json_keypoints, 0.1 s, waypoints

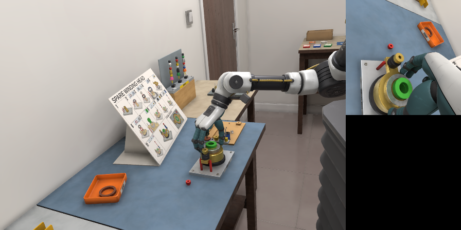R 418 -356 74, 0 0 -100, 80 60 0, 66, tips 15 6 124, 24 87 126, 7 88 125, -10 40 66, -21 39 59. Base. Camera 344 560 567, 19 -91 -37, -98 -15 -13
{"arm": {"points": [418.5, -356.1, 193.8, 383.8, -381.9, 73.8, 452.7, -330.1, 73.7], "thumb": [14.8, 6.3, 124.4], "index": [23.6, 87.2, 125.5], "middle": [6.7, 87.6, 125.4], "ring": [-9.9, 40.3, 65.8], "little": [-21.4, 38.6, 59.1]}, "base": [0.0, 0.0, 0.000]}

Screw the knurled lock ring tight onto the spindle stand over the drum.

{"arm": {"points": [418.6, -355.7, 194.7, 385.8, -379.7, 74.6, 451.6, -331.2, 74.8], "thumb": [14.8, 11.8, 124.4], "index": [23.6, 82.2, 125.5], "middle": [6.7, 82.2, 125.4], "ring": [-9.9, 39.6, 65.3], "little": [-20.9, 38.6, 58.0]}, "base": [0.1, -0.3, 0.000]}
